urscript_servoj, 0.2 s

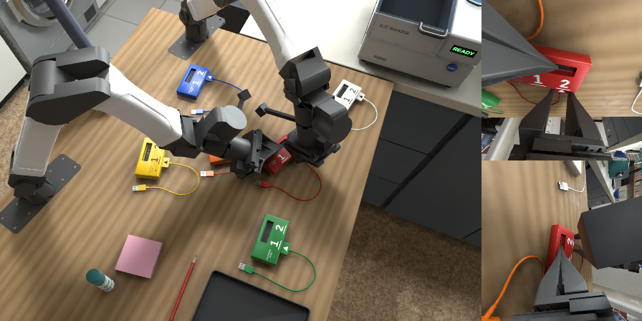R joints 44 32 117 -27 100 104, 452 92 904, 72 45 -53, 51 17 84, 0. L joints 24 44 68 49 93 9, 510 103 896, 32 -9 -94, 25 97 -1, 25. Camera 622 -347 1680, -25 41 -88, 84 55 2
servoj([0.7620, 0.5642, 2.0399, -0.4695, 1.7444, 1.8096]) # right
rq_move(255) # right
servoj([0.4150, 0.7633, 1.1843, 0.8615, 1.6159, 0.1548]) # left
rq_move(170) # left

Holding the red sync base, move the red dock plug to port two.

rq_move(186) # left
